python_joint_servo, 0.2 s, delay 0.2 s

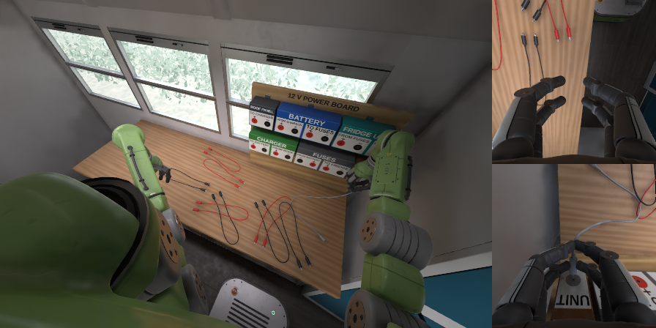R joints 4 29 55 19 137 124 39, 650 -233 211, 4 0 -100, -6 100 0, 0, tips 18 -3 146, 18 5 147, -18 9 145, -18 -13 145. L joints 54 -17 83 51 70 -159 18, 326 526 222, 0 0 -100, -100 -2 0, 26, tips 18 21 147, 18 -21 147, -18 -21 147, -18 21 147. Torso joints 738. Base. Camera 105 32 821, 59 26 -76, 40 -92 0
right.servo_j([0.066, 0.504, 0.958, 0.323, 2.390, 2.168, 0.687])
right.gripper.move(0.000)
right.move_thumb(0.018, -0.003, 0.146)
right.move_index(0.018, 0.005, 0.147)
right.move_middle(-0.018, 0.009, 0.145)
right.move_ring(-0.018, -0.013, 0.145)
left.servo_j([0.934, -0.298, 1.448, 0.896, 1.224, -2.782, 0.312])
left.gripper.move(0.026)
left.move_thumb(0.018, 0.021, 0.147)
left.move_index(0.018, -0.021, 0.147)
left.move_middle(-0.018, -0.021, 0.147)
left.move_ring(-0.018, 0.021, 0.147)
torso.move(0.738)
base.move(0.000, 0.000, 0.000)

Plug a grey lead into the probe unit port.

right.servo_j([0.064, 0.543, 0.928, 0.313, 2.393, 2.163, 0.691])
right.move_thumb(0.018, 0.036, 0.113)
right.move_index(0.018, -0.048, 0.092)
right.move_middle(-0.018, -0.041, 0.099)
right.move_ring(-0.018, 0.040, 0.099)
